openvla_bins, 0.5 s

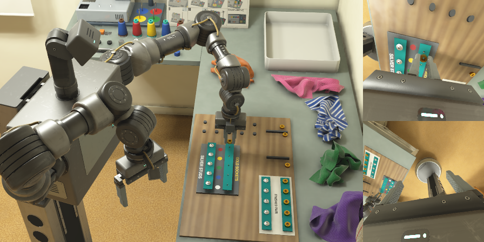R -94 168 1320, 3 75 66, -77 44 -46, 110. L 181 71 1996, 3 75 66, 99 5 -10, 18. Base. Camera 1452, -3 -75 -66

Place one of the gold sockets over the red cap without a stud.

128 128 128 128 128 128 255 129 138 141 128 128 128 33 128 128 128
